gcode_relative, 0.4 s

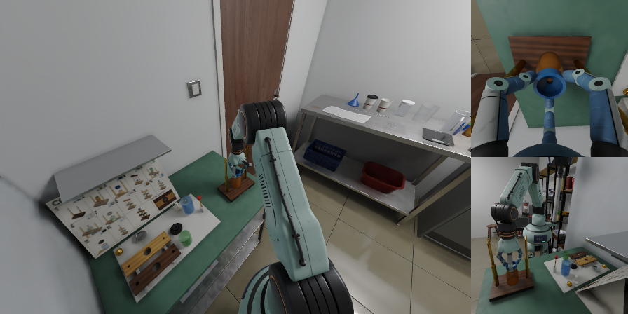R 510 -272 133, 1 0 -100, 47 88 1, 47, tips 0 -31 146, 28 16 146, -26 15 146. Base. Camera 32 154 781, 58 -51 -64, -66 -75 0

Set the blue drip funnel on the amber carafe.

G91 G1 X0.2 Y-0.2 Z-7.7 A0.0 B0.0 C0.0 S31.6
